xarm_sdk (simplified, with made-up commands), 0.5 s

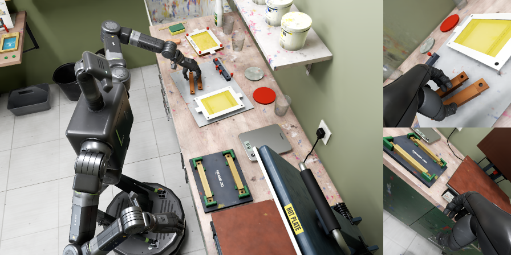R 297 -360 143, 0 0 -100, 91 42 0, 39, tips 15 20 124, 21 74 125, 4 74 125, -12 74 122, -27 76 109. L 291 530 65, 0 0 -100, -99 -15 0, 30, tips 15 -24 125, 24 -69 125, 7 -69 125, -10 -40 66, -21 -39 60. Base. Camera 492 -830 1383, -10 61 -79, 99 10 -5
right.set_servo_cartesian([297.3, -359.8, 143.0, 179.9, 0.0, 114.8])
right.set_gripper_position(344)
right.move_thumb(15.2, 19.8, 124.1)
right.move_index(21.0, 73.6, 125.1)
right.move_middle(4.1, 73.7, 125.1)
right.move_ring(-12.4, 74.2, 121.7)
right.move_little(-27.5, 76.4, 109.2)
left.set_servo_cartesian([290.9, 529.9, 65.2, -179.8, -0.3, -81.1])
left.set_gripper_position(267)
left.move_thumb(15.0, -24.0, 124.7)
left.move_index(23.8, -69.3, 125.2)
left.move_middle(6.9, -69.0, 125.1)
left.move_ring(-9.9, -40.0, 65.9)
left.move_little(-21.5, -38.8, 60.0)
base.move(0.0, 0.0, 0.0)

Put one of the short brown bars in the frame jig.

right.set_servo_cartesian([297.4, -359.9, 143.0, 179.9, 0.0, 114.8])
right.set_gripper_position(345)
right.move_thumb(15.4, 19.7, 124.2)
right.move_index(20.9, 74.3, 125.4)
right.move_ring(-12.4, 74.0, 121.7)
right.move_little(-27.4, 76.2, 109.2)
left.set_servo_cartesian([286.5, 536.0, 52.8, -179.7, 0.0, -81.2])
left.set_gripper_position(263)
left.move_thumb(15.2, -23.5, 124.7)
left.move_middle(6.9, -69.1, 125.0)
left.move_ring(-9.9, -39.9, 65.9)
left.move_little(-21.2, -38.9, 60.0)
